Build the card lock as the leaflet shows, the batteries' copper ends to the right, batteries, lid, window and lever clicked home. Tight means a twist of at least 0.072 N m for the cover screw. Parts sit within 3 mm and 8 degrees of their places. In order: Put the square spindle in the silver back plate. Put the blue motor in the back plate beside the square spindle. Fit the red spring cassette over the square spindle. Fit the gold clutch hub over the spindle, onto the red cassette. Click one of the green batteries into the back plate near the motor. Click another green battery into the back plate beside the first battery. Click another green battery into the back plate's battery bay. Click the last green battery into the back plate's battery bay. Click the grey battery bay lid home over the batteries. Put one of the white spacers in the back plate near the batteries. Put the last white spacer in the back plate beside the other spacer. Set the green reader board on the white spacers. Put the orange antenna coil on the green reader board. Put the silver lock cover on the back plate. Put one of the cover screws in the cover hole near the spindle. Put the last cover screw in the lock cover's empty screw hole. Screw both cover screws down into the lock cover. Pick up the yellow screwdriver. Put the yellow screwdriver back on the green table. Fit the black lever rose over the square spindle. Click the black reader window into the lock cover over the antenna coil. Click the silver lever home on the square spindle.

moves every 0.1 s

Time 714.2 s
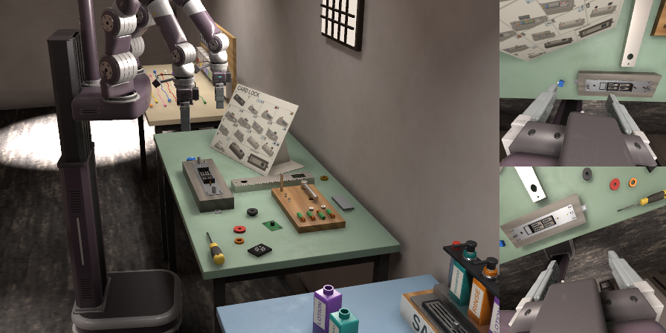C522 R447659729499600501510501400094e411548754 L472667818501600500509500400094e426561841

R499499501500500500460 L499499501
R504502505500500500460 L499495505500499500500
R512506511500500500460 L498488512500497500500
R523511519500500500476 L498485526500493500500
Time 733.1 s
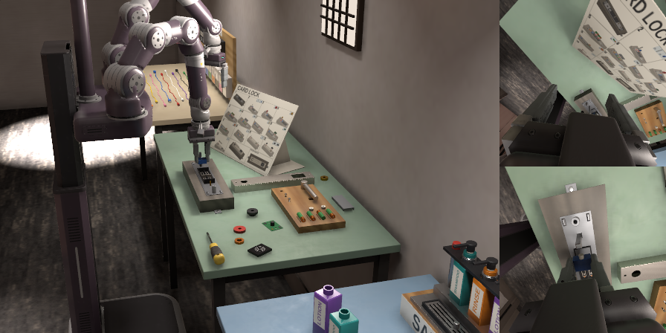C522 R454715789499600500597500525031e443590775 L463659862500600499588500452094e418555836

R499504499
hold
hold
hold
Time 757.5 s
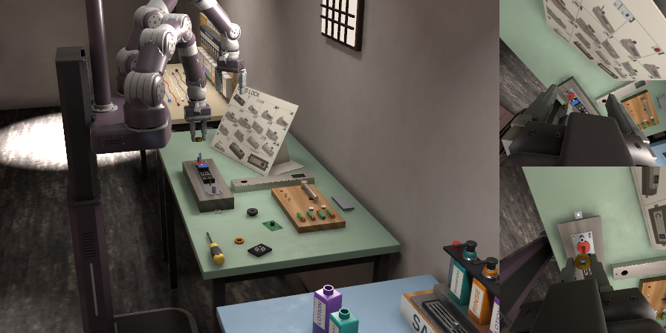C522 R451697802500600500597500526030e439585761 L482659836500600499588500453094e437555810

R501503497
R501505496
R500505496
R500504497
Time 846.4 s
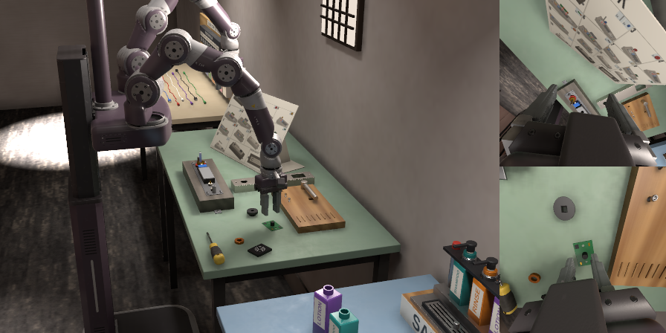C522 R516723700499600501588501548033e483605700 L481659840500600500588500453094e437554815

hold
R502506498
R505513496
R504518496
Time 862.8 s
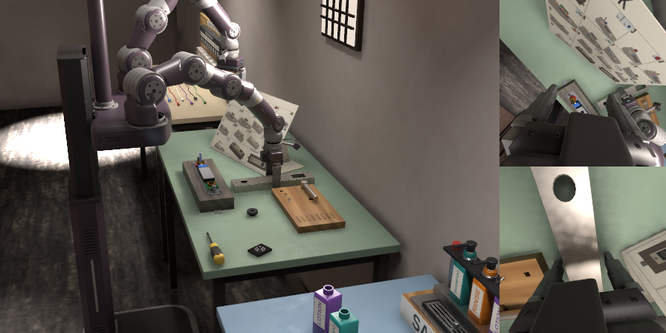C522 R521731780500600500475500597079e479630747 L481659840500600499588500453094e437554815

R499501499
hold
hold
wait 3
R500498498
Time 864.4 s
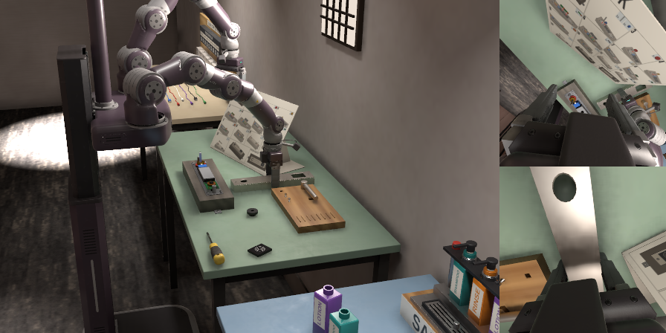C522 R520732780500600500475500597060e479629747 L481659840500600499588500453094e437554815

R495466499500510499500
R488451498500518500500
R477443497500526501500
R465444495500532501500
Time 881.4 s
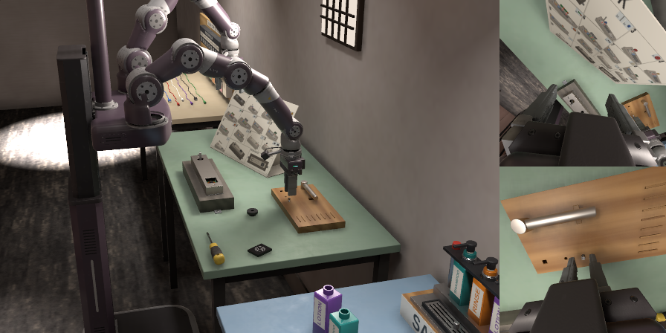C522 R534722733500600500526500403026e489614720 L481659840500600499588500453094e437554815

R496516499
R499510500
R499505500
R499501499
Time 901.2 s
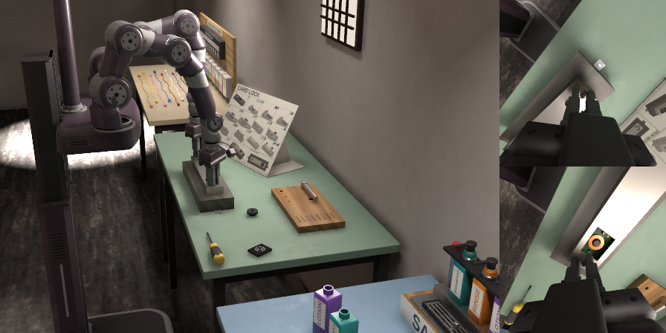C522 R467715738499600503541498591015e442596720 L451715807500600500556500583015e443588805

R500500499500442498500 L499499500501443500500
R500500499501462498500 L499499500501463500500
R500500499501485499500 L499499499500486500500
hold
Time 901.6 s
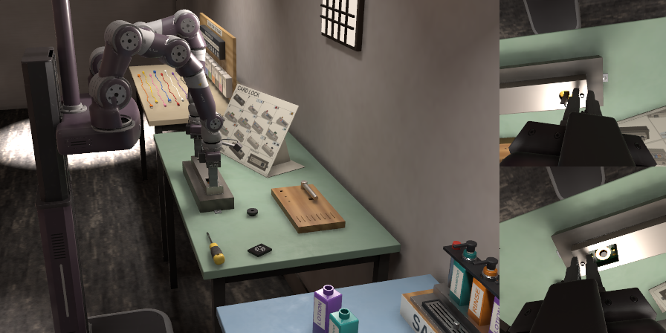C522 R467715738499600503486496599015e441596720 L451715807500600500504500600015e443588805

L500500499
hold
hold
R500500499500525500492 L499499499500525500492
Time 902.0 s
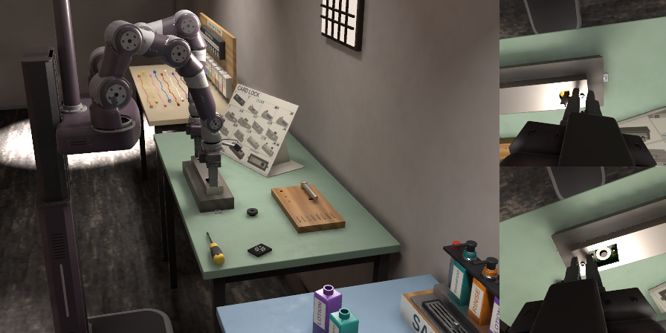C522 R467715738499600503486496599015e441596720 L452715807500600500504500600015e443588805

R500500499500549501500e501500501 L499499499500549500500
R499500500500560502500 L499499499500559499500
R499500499500561502500 L499499500500560499500
R499500499500560502500 L499499500500560500500
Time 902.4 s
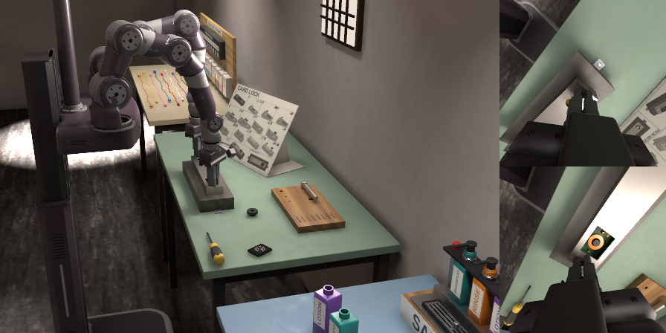C522 R468715738500600504560497580008e442595720 L452715807500600500574500567008e442588804

R499500498500560503500 L499499500500559500500
R499500498500560503500e501501500 L499499500500559500500
R498500498500560502500 L499499500500559500500
R498500498500560502500 L499499500500559500500
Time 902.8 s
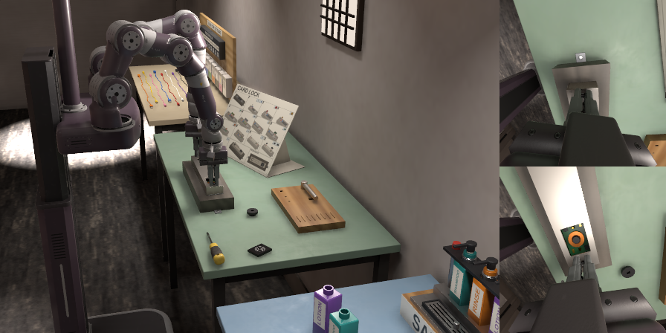C522 R468715738500600504599500516008e443595720 L451715807500600500600500497008e443588804

R498500498500560503500 L499499500500559500500
R497500498500560503500 L500499500500560499500
R497500498500560503500 L500499500500560499500
R497500498500560503500 L500499500500559500500
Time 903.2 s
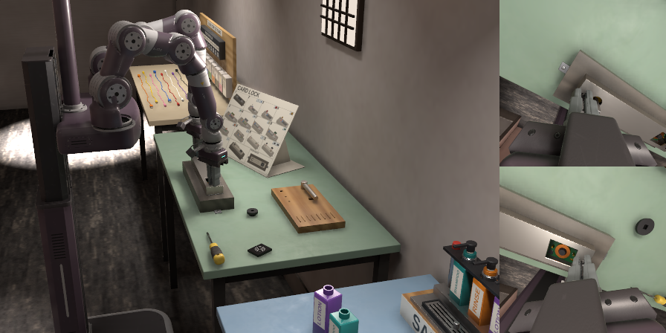C522 R468715738500600504575502434008e444594721 L451715807500600500561500421008e443588805

R497500499500560503500e503500501 L500499500500559500500
R497500499500560503500 L500499500500559500500
R497500499500560503500 L500499499500559499500
R497500499501560503500 L500499499499559499500
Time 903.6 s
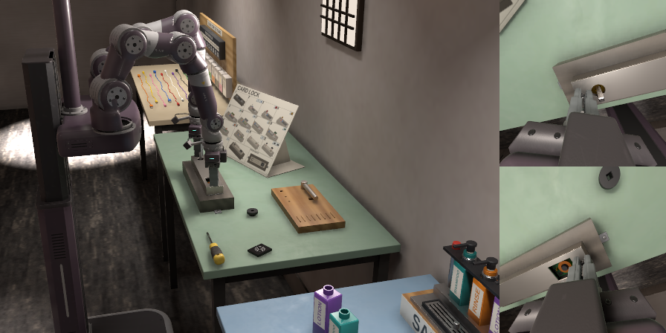C522 R468715738500600503486503401008e445593722 L451715807500600500468500405008e442588804

R497500500501560503500 L500499499499560500500
R497500500500560503500 L500499499500560500500
R497500500500560503500e502500502 L500499499500559499500
R497500500500560502500 L500499499499559499500
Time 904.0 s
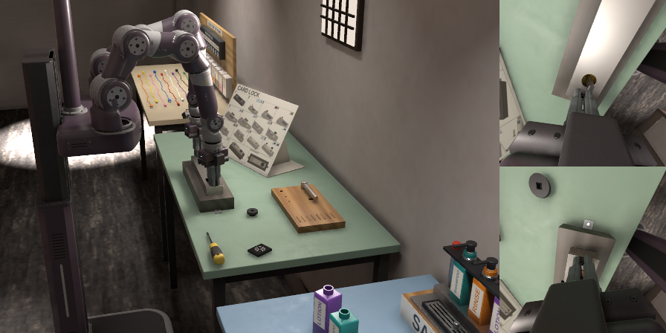C522 R468715737500600503415501448008e447593723 L451715807500600500406500465008e442588804

R497500500501560502500 L499499499499559499500
R497500500501560503500 L499499499499559500500
R497500500501560503500 L499499499500560500500
R498500500500560502500 L499499499500560500500
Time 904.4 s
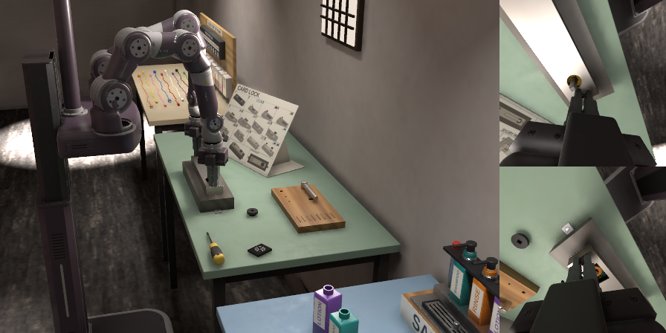C522 R468715737499600503402499522008e449592724 L452715807500600500408500540008e442588804

R498500500500552502507 L499499499499551500507
R498500500500511501500e499502499 L499499499499510500500
R498500500500467499500 L498499499500466500500
R499500500500445498500 L499499499501444500500
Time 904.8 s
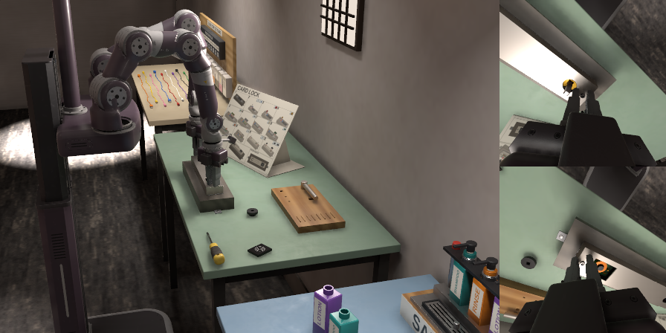C522 R468715738499600503413498550015e449592724 L452715807500600500424500566015e443588805

R499500500500440498500 L498500499501440500500
R500500500500439498500 L499499500501440499500
R500500499500440498500 L499500500500440500500
R499500499500440498500e495503496 L499500499500440500500
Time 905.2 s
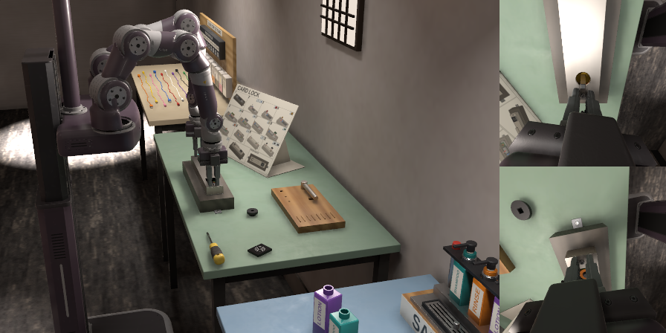C522 R467715738499600503406500465016e448592724 L452715807500600500401500483015e443588805

R500500499501440498500 L498500499501440500500
R500500498501440498500 L499499499501441500500
R500500498500440498500 L499499498501441500500
R500500499500440498500 L499499498500441500500
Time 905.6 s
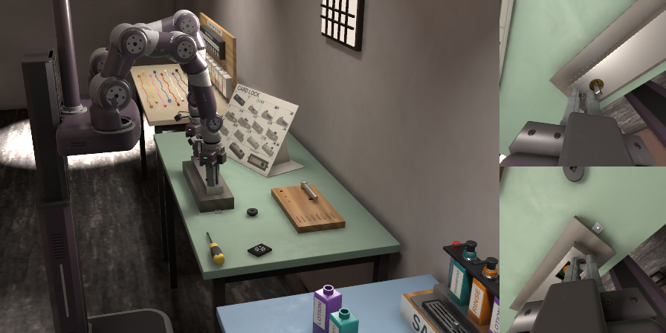C522 R467715738499600504457503410015e446593722 L452715807500600500441500419015e442588804

R500500499500440498500 L498500499500441500500
R501500499500441497500 L498500500500442500500
R500500499500442497500 L499499500500443500500
R500500500500442497500 L499499499500442500500
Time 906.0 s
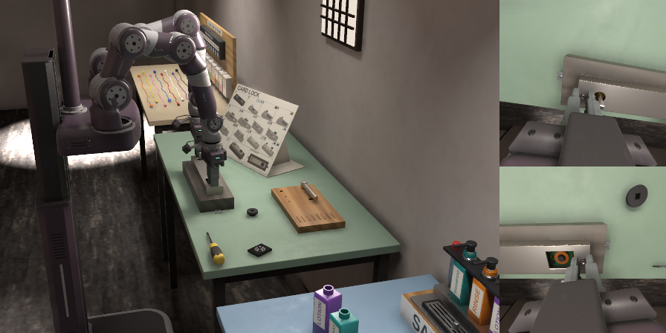C522 R467715738499600503541503409015e445594722 L452715807500600500524500403015e443588805

R500500500500440498500 L499499499500441500500
R500500499500440498500e494504496 L500499499500441500500
R499500499500440498500 L500499500500441500500
R500500499500440498500 L499499500500441500500
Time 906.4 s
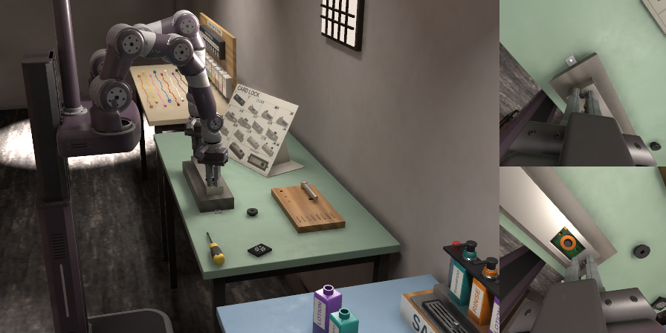C522 R468715738499600503599501483015e443595721 L452715807500600500594500466015e442589804

R499500500500440498500 L499499500501441500500
R499500499500440498500 L500499499501441500500
R499500499501440498500 L500499499500441500500
R500500499501440498500 L499499499500441500500
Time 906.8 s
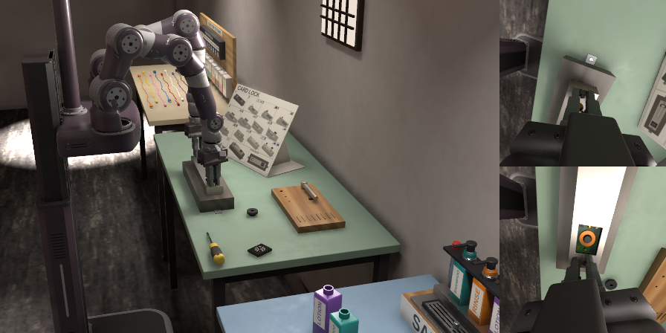C522 R467715738499600503576499565015e442595720 L451715807500600500586500551015e442588804

R500500499500440497500 L499499499500441500500
R500500499500440497500e495503497 L499499499501440500500
R500500499501443497500 L499500499501443500500
R500500499501462498500 L499500499500463500500
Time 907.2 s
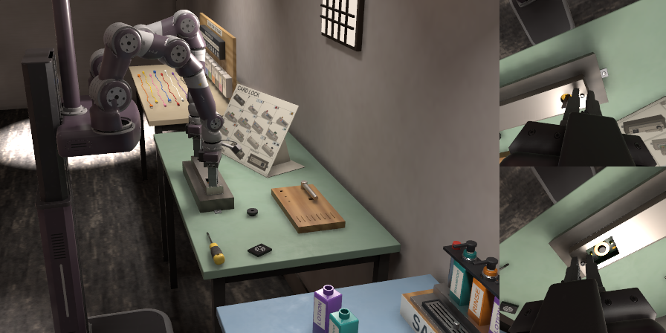C522 R467715738499600503499497600015e441596719 L451715807500600500517500599015e442588804

R500500499500484499500 L500499499500486500500
hold
hold
R500500499500525501492 L499499499500525500492
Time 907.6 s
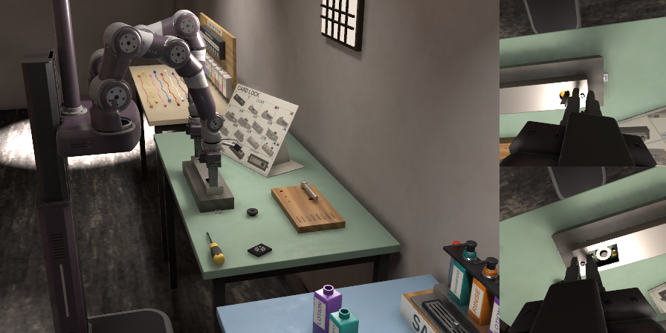C522 R467715738499600503485497599015e441596719 L452715807500600500504500600015e443588804

R500500499500550501500 L499499500500549500500
R499500499500560502500 L499500500500559500500
R499500499500561502500 L499500500500560500500
R499500499500560502500 L499500500499561500500
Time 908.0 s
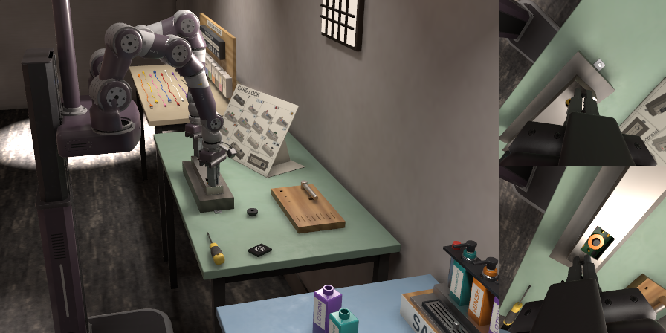C522 R468715738499600503550497586008e442595720 L452715807500600500565500576008e443588804

R499500499500560502500 L499500500499560500497
R498500499500560502500 L499500500500560500505
R498500499500560503500 L499500500500560499500
R498500499500560503500e501501500 L499499500500560499500
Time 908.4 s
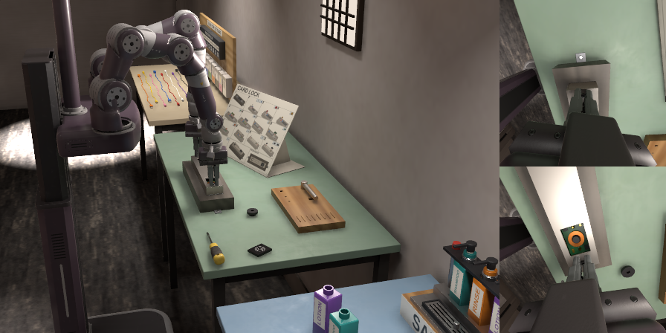C522 R468715738500600504600500505008e443595721 L451715807500600500599500486008e443588804

R498500499500560503500 L499499500500560500500
R498500499500560502500 L499499500500560500500
R497500499500560502500 L500499500500559500500
R497500499500560503500 L500499500500559499500
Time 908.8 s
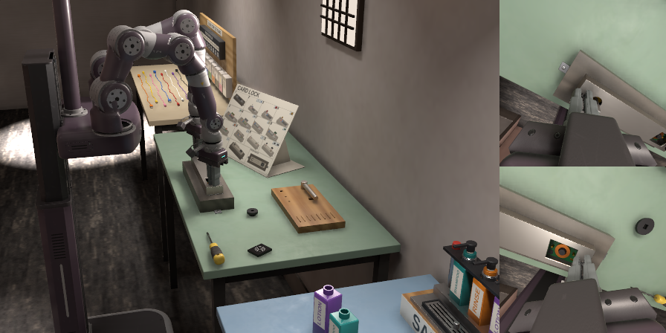C522 R468715738500600503575502434008e444594721 L451715807500600500561500421008e442588804

R497500499500560503500 L500499499500560499500
R497500499500560503500 L500499499500560499500
R497500499501560503500 L500499499500560500500
R497500499501560503500 L500499499500559500500
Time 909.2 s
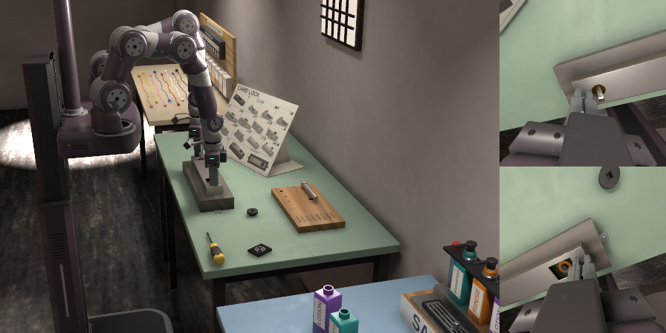C522 R468715738500600503486503401008e446593722 L451715807500600500467500406008e442588804

R497500500500560503500e502501501 L500499499499559499500
R497500500500560503500 L500499499499560499500
R497500500500560502500 L500499499499560499500
R497500500500560502500 L499499499499559499500
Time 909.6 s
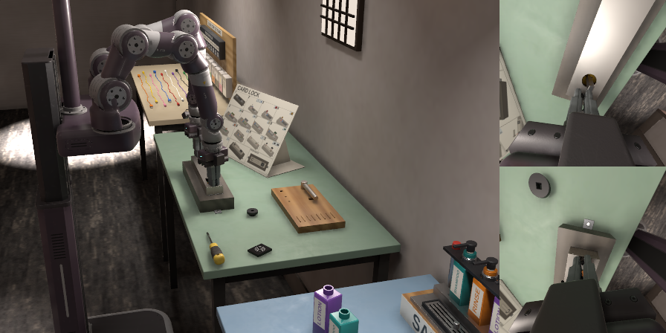C522 R468715737500600503421502439008e447593723 L451715807500600500411500455008e443588805

R497500500501560503500 L499499499500559499500
R497500500501560503500 L499499499500559500500
R498500500501560502500 L499499499500559500500
R498500500500559502500e503500502 L499499499499559500500
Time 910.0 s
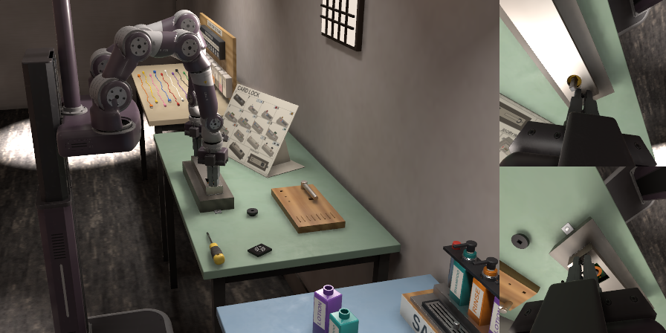C522 R468715737500600503406499533008e449592724 L451715807500600500413500550008e443588804

R498500500500552502507 L499499499499552499510
R498500500500511501500 L499499499500511499507
R498500500500467500500 L499499499500466500500
R499500500500444498500 L499499499500444500500
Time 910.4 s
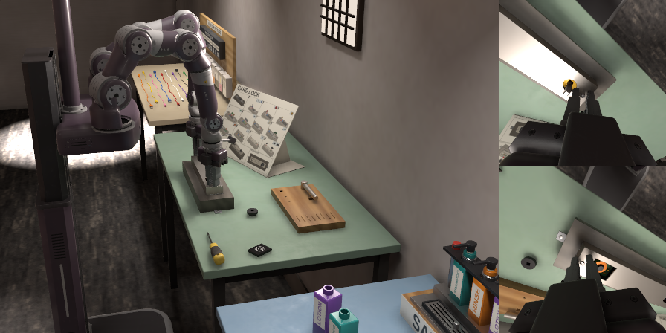C522 R467715738499600503414498551015e449592724 L452715807500600500425500566015e443588804

R500500500501439498500 L499500500500440500500
R500500500501439498500 L499499500501440500500
R500500499500440498500 L498499499501440500500
R500500499500440498500 L498500499500440500500
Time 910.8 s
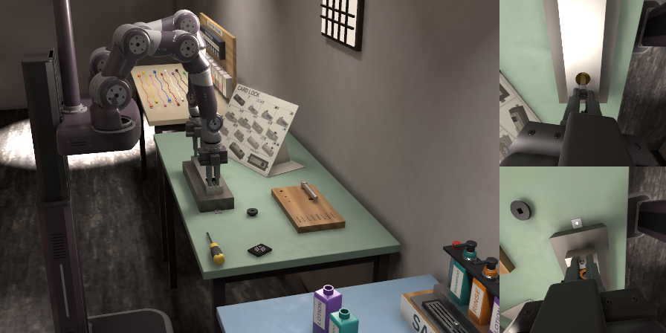C522 R468715738499600503403500476015e448593723 L452715807500600500400500494015e442588804

R500500499500440498500e494504496 L499500499500441500500e499501502
R500500499501440497500 L498500499500441501500
R500500499501440497500 L499499499500441501500
R500500499500440498500 L499499499500440500500
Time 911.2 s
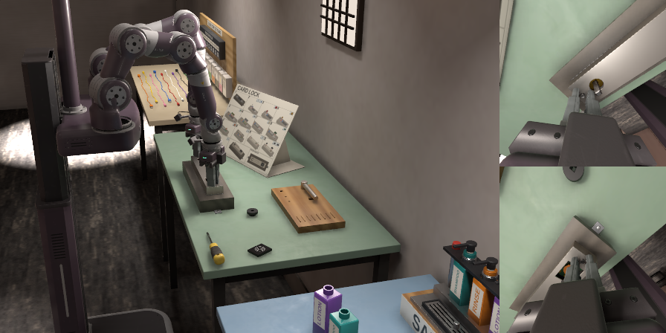C522 R467715738499600504467503406015e445593722 L451715807500600500450500413015e443588805

R500500499500440498500 L499499499501440500500
R500500499500439498500 L498500499500441500500
R500500499500439497500 L498500499500441500500
R499500499500440497500 L499499499500441500500
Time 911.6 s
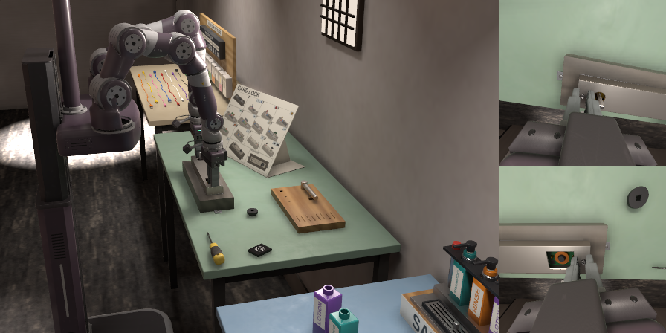C522 R468715738499600503552503415015e444594721 L451715807500600500536500407015e443588805

R499500499500440497500 L499499499500441500500
R500500499500440498500 L500499499500441500500
R500500499500440498500 L500499500500441500500
R500500500500440498500e495504497 L499499500500440500500
